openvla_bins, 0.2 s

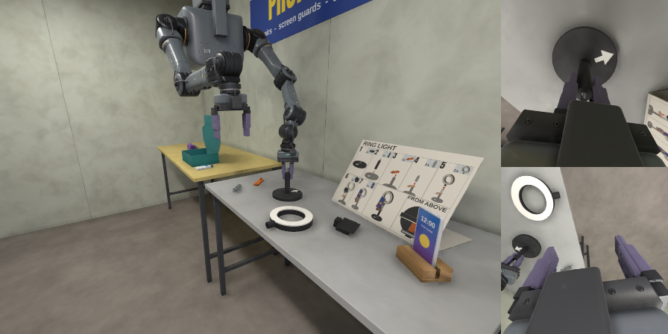R -59 -108 738, 3 97 25, -87 15 -47, 94. L 175 43 1072, 3 97 25, 99 0 -10, 24. Base. Camera 417, -3 -97 -25

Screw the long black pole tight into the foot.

128 128 128 128 128 128 255 128 129 128 132 213 150 49 128 128 128
